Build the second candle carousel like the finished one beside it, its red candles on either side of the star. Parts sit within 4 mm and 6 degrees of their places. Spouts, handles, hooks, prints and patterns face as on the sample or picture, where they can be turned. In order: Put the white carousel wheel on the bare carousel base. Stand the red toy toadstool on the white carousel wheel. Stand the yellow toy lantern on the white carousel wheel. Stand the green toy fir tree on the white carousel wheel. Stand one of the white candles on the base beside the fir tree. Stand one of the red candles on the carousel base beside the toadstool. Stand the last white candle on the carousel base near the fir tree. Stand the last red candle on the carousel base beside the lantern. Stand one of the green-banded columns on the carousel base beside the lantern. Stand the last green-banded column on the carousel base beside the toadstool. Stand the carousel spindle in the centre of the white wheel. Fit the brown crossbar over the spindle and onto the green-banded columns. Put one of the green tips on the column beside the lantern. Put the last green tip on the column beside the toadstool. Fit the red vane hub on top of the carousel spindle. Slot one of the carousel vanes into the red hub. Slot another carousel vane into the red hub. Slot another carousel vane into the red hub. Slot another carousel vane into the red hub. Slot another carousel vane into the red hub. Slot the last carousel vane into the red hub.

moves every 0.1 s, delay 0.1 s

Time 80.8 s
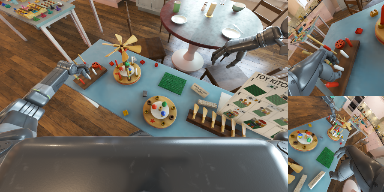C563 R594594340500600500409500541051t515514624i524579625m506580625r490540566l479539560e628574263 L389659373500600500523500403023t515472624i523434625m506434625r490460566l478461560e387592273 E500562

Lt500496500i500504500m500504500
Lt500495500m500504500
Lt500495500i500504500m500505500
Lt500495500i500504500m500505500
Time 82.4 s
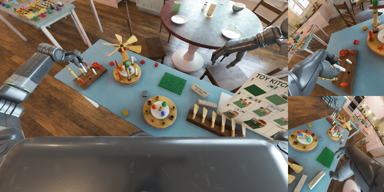C563 R594594340500600500409500541051t515514624i524579625m506580625r490540566l479539560e629574263 L393629372500600500508500400006t515462624i524441625m506443625r490460560l479460554e379582271 E500562

L530452487500510500500
L535456486500510500500t501487495r500499498l500499498
L541463484499510499500e497488503
L545467482499509500500
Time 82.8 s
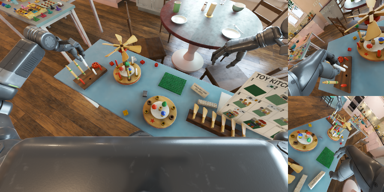C563 R594594340500600500409500541051t515514624i524579625m506580625r490540566l479539560e628574263 L407610367500600501493501400005t515462624i524441625m506443625r490459557l478458552e376576270 E500562

L548474480500509500500r500499499l500500499
L551479479500510499500
L551485479500509499500
L553488479500509500500
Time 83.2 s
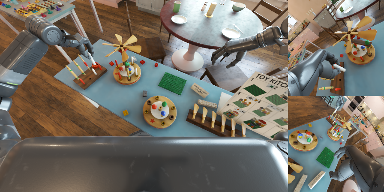C563 R594594340500600500409500541051t515514624i524579625m506580625r490540566l479539560e628574263 L427600359500600500480501402005t515462624i524441625m506443625r490458556l478458551e377573273 E500562

L554493478500509500500
L555496478499508500500
L553499478499508500500
L553501478500508499500
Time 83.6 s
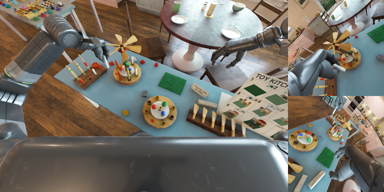C563 R594594340500600500409500541051t515514624i524579625m506580625r490540566l479539560e628574263 L450597350500600500468500405005t515462624i524441625m506443625r490458556l478458551e382576280 E500562

L553505477500508499500
L553507477500508499500
L553509477500508500500
L552511477500508500500e532510520
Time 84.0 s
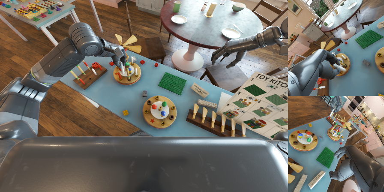C563 R594594340500600500409500541051t515514624i524579625m506580625r490540566l479539560e628574263 L472600341501600500457501410005t515462624i524441625m506443625r490458556l478458551e393581289 E500562

L552512477500507500500
L551514477500507499500
L550515478500507499500
L549517478500507500500
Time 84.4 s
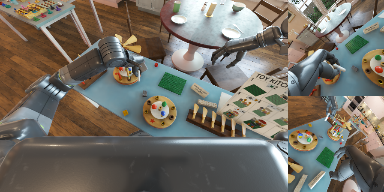C563 R594594340500600500409500541051t515514624i524579625m506580625r490540566l479539560e628574263 L494606332501600500448501415005t515462624i524441625m506443625r490458556l478458551e407586296 E500562

L549519478500506500500
L549521478500506500500
L548523478500506499500
L547524478500506499500
